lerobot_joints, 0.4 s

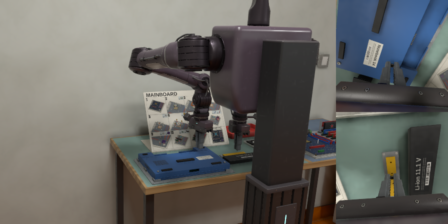R joints 88 40 -124 112 -57 -14 -112, 370 -172 37, 0 1 -100, -100 1 0, 7. L joints 82 19 -109 105 -72 -14 100, 363 33 70, 0 0 -100, 97 25 0, 7. Torso joints 798. Base. Camera -906 702 570, 90 -36 -24, -37 -93 2
{"right_j1.pos": 88.0, "right_j2.pos": 40.5, "right_j3.pos": -124.2, "right_j4.pos": 111.7, "right_j5.pos": -56.7, "right_j6.pos": -13.8, "right_j7.pos": -112.2, "right_grip.pos": 6, "left_j1.pos": 81.6, "left_j2.pos": 18.8, "left_j3.pos": -108.5, "left_j4.pos": 105.3, "left_j5.pos": -71.5, "left_j6.pos": -13.7, "left_j7.pos": 100.3, "left_grip.pos": 6, "t1.pos": 798.3, "forward.pos": 0.0, "left.pos": 0.0, "turn_left.pos": 0.0}

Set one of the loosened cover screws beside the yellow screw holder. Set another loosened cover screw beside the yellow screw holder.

{"right_j1.pos": 86.6, "right_j2.pos": 40.0, "right_j3.pos": -124.7, "right_j4.pos": 110.3, "right_j5.pos": -55.4, "right_j6.pos": -14.5, "right_j7.pos": -113.1, "right_grip.pos": 0, "left_j1.pos": 81.6, "left_j2.pos": 18.8, "left_j3.pos": -108.5, "left_j4.pos": 105.3, "left_j5.pos": -71.5, "left_j6.pos": -13.7, "left_j7.pos": 100.3, "left_grip.pos": 0, "t1.pos": 798.3, "forward.pos": -0.1, "left.pos": -0.1, "turn_left.pos": 0.0}
